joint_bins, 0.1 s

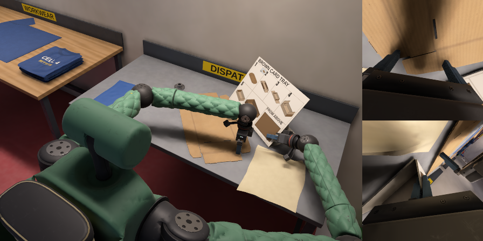R joints 64 54 -69 90 128 -45 -28, 887 -246 45, 28 85 -44, -71 49 50, 3. L joints 82 14 -87 89 78 -91 -1, 785 -138 18, 7 1 -100, 97 24 7, 110. Torso joints 549. Base. Camera -247 -439 1054, 64 41 -65, 55 -83 2

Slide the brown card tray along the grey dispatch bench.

128 128 128 128 128 128 128 0 128 128 128 128 128 128 128 255 128 128 128 128
